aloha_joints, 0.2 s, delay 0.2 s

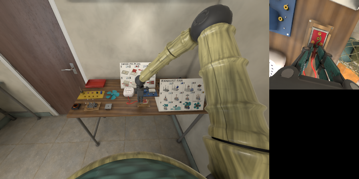R joints 125 12 24 105 128 37 144, 717 -113 63, 0 -4 -100, -100 5 0, 19. Torso joints 702. Camera 130 -8 709, 75 -7 -65, -9 -100 0
[2.188, 0.206, 0.425, 1.828, 2.232, 0.647, 2.518, 0.17, 0.702]

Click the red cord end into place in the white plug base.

[2.172, 0.228, 0.431, 1.828, 2.227, 0.630, 2.494, 0.16, 0.701]
